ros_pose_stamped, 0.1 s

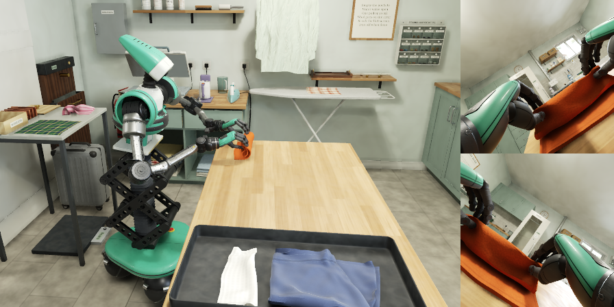R 561 -89 211, 80 24 -55, 52 17 84, 10, tips 17 33 124, 21 57 127, 4 58 127, -13 56 122, -28 57 109. L 550 79 213, 81 -24 -54, -52 16 -84, 11, tips 15 -34 124, 21 -60 126, 4 -59 126, -13 -56 122, -28 -57 109. Base. Camera 717 -1901 879, -12 92 -37, 99 12 0
right_pose: {position: {x: 0.5613, y: -0.0887, z: 0.2114}, orientation: {x: 0.520, y: 0.709, z: 0.381, w: 0.286}}
right_gripper: {position: 0.0099}
right_thumb: {thumb_x: 0.0168, thumb_y: 0.0326, thumb_z: 0.1243}
right_index: {index_x: 0.0211, index_y: 0.0568, index_z: 0.1270}
right_middle: {middle_x: 0.0037, middle_y: 0.0583, middle_z: 0.1271}
right_ring: {ring_x: -0.0127, ring_y: 0.0560, ring_z: 0.1221}
right_little: {little_x: -0.0281, little_y: 0.0574, little_z: 0.1092}
left_pose: {position: {x: 0.5495, y: 0.0792, z: 0.2129}, orientation: {x: -0.522, y: 0.706, z: -0.382, w: 0.288}}
left_gripper: {position: 0.0107}
left_thumb: {thumb_x: 0.0154, thumb_y: -0.0339, thumb_z: 0.1243}
left_index: {index_x: 0.0207, index_y: -0.0602, index_z: 0.1257}
left_middle: {middle_x: 0.0043, middle_y: -0.0591, middle_z: 0.1256}
left_ring: {ring_x: -0.0131, ring_y: -0.0561, ring_z: 0.1216}
left_little: {little_x: -0.0278, little_y: -0.0574, little_z: 0.1092}
base: {forward: 0.0000, left: 0.0000, turn_left: 0.000}

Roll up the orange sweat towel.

right_pose: {position: {x: 0.5601, y: -0.0889, z: 0.2102}, orientation: {x: 0.520, y: 0.709, z: 0.382, w: 0.286}}
right_gripper: {position: 0.0208}
right_thumb: {thumb_x: 0.0148, thumb_y: 0.0299, thumb_z: 0.1241}
right_index: {index_x: 0.0211, index_y: 0.0665, index_z: 0.1252}
right_middle: {middle_x: 0.0037, middle_y: 0.0654, middle_z: 0.1249}
right_ring: {ring_x: -0.0127, ring_y: 0.0633, ring_z: 0.1217}
right_little: {little_x: -0.0275, little_y: 0.0644, little_z: 0.1092}
left_pose: {position: {x: 0.5475, y: 0.0789, z: 0.2110}, orientation: {x: -0.522, y: 0.706, z: -0.382, w: 0.288}}
left_gripper: {position: 0.0200}
left_thumb: {thumb_x: 0.0145, thumb_y: -0.0298, thumb_z: 0.1243}
left_index: {index_x: 0.0208, index_y: -0.0636, index_z: 0.1254}
left_middle: {middle_x: 0.0040, middle_y: -0.0644, middle_z: 0.1251}
left_ring: {ring_x: -0.0131, ring_y: -0.0633, ring_z: 0.1217}
left_little: {little_x: -0.0278, little_y: -0.0642, little_z: 0.1092}
base: {forward: -0.0002, left: 0.0000, turn_left: 0.000}
